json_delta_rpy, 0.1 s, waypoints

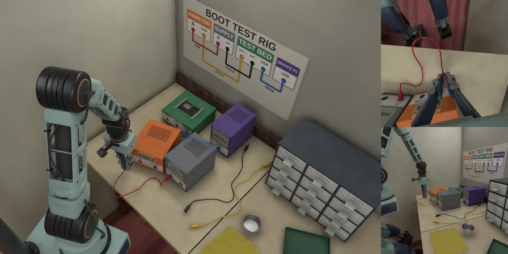R 363 67 815, 0 1 -100, 3 100 1, 10. Base. Camera -216 -428 1902, 60 24 -76, 38 -92 1

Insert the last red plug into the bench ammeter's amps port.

{"arm": {"position": {"x": 5.8, "y": -24.7, "z": -19.6}, "rotation": {"roll": -0.4, "pitch": 0.2, "yaw": -0.1}, "grip": 0.00}, "base": {"forward": 0.5, "left": 0.5, "turn_left": 0.0}}
